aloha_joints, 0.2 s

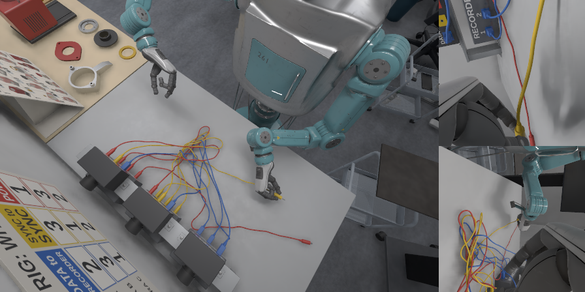R joints 19 85 -19 126 119 -42 -108, 429 -254 203, 65 24 -72, -35 94 0, 13, tips 15 27 124, 15 67 125, 6 43 74. L joints 16 12 -39 111 -53 -105 8, 426 269 60, -9 83 -54, -99 -11 0, 2, tips 15 -34 124, 16 -56 125, 6 -45 63. Torso joints 266. Base. Camera 658 155 809, -31 -20 -93, -63 78 4
[0.285, 0.210, -0.688, 1.931, -0.920, -1.827, 0.144, 0.02, 0.015, -0.034, 0.124, 0.016, -0.056, 0.125, 0.006, -0.045, 0.063, 0.335, 1.475, -0.335, 2.191, 2.071, -0.731, -1.878, 0.13, 0.015, 0.027, 0.124, 0.015, 0.067, 0.125, 0.006, 0.043, 0.074, 0.266, 0.000, 0.000, 0.000]

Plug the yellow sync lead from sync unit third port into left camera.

[0.262, 0.243, -0.689, 2.097, -0.882, -1.757, -0.021, 0.00, 0.017, -0.049, 0.119, 0.019, -0.041, 0.119, 0.006, -0.045, 0.063, 0.335, 1.475, -0.335, 2.191, 2.070, -0.730, -1.877, 0.13, 0.015, 0.027, 0.124, 0.015, 0.066, 0.125, 0.006, 0.044, 0.074, 0.266, 0.000, 0.000, 0.000]
